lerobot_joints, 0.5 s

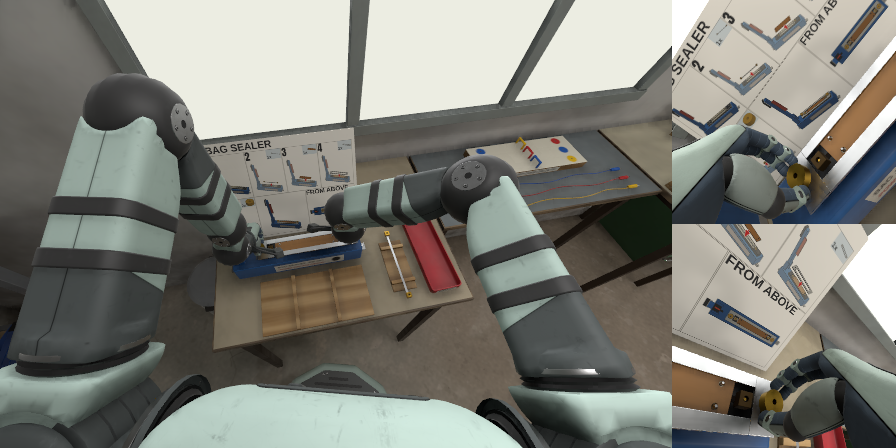R joints 96 -5 52 85 61 26 17, 523 -6 106, 0 1 -100, 97 -25 0, 21, tips 12 21 105, 20 55 105, 6 54 106, -8 34 56. L joints 117 1 1 121 12 39 17, 457 240 107, 0 0 -100, -97 -23 0, 21, tips 13 -22 105, 20 -56 106, 5 -55 105, -9 -33 56. Torso joints 837. Base. Head 4 57. Camera 125 9 757, 54 4 -84, 7 -100 0
{"right_j1.pos": 96.5, "right_j2.pos": -5.3, "right_j3.pos": 51.9, "right_j4.pos": 84.6, "right_j5.pos": 61.4, "right_j6.pos": 26.0, "right_j7.pos": 17.4, "right_grip.pos": 25, "right_thumb_x.pos": 11.7, "right_thumb_y.pos": 21.5, "right_thumb_z.pos": 105.1, "right_index_x.pos": 19.9, "right_index_y.pos": 54.9, "right_index_z.pos": 105.4, "right_middle_x.pos": 5.7, "right_middle_y.pos": 54.4, "right_middle_z.pos": 105.8, "right_ring_x.pos": -8.2, "right_ring_y.pos": 33.9, "right_ring_z.pos": 55.6, "left_j1.pos": 117.3, "left_j2.pos": 1.4, "left_j3.pos": 1.0, "left_j4.pos": 120.7, "left_j5.pos": 11.7, "left_j6.pos": 39.2, "left_j7.pos": 16.5, "left_grip.pos": 26, "left_thumb_x.pos": 12.8, "left_thumb_y.pos": -21.9, "left_thumb_z.pos": 104.5, "left_index_x.pos": 20.1, "left_index_y.pos": -55.7, "left_index_z.pos": 105.7, "left_middle_x.pos": 5.3, "left_middle_y.pos": -54.7, "left_middle_z.pos": 105.3, "left_ring_x.pos": -8.5, "left_ring_y.pos": -33.5, "left_ring_z.pos": 55.7, "t1.pos": 837.0, "forward.pos": 0.0, "left.pos": 0.0, "turn_left.pos": 0.0, "pan.pos": 4.0, "tilt.pos": 56.9}

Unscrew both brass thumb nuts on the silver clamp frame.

{"right_j1.pos": 100.1, "right_j2.pos": 1.0, "right_j3.pos": 46.2, "right_j4.pos": 92.0, "right_j5.pos": 42.1, "right_j6.pos": 27.9, "right_j7.pos": -5.5, "right_grip.pos": 3, "right_thumb_x.pos": 13.7, "right_thumb_y.pos": 39.7, "right_thumb_z.pos": 98.9, "right_index_x.pos": 19.0, "right_index_y.pos": 47.7, "right_index_z.pos": 102.8, "right_middle_x.pos": 4.5, "right_middle_y.pos": 47.5, "right_middle_z.pos": 102.0, "right_ring_x.pos": -8.2, "right_ring_y.pos": 33.9, "right_ring_z.pos": 52.7, "left_j1.pos": 115.3, "left_j2.pos": -3.3, "left_j3.pos": 9.2, "left_j4.pos": 117.3, "left_j5.pos": 33.4, "left_j6.pos": 28.6, "left_j7.pos": 47.7, "left_grip.pos": 3, "left_thumb_x.pos": 14.4, "left_thumb_y.pos": -38.9, "left_thumb_z.pos": 99.2, "left_index_x.pos": 18.9, "left_index_y.pos": -46.6, "left_index_z.pos": 102.5, "left_middle_x.pos": 5.3, "left_middle_y.pos": -47.5, "left_middle_z.pos": 101.9, "left_ring_x.pos": -8.5, "left_ring_y.pos": -33.5, "left_ring_z.pos": 52.3, "t1.pos": 836.4, "forward.pos": 0.0, "left.pos": 0.0, "turn_left.pos": 0.0, "pan.pos": 3.9, "tilt.pos": 56.9}
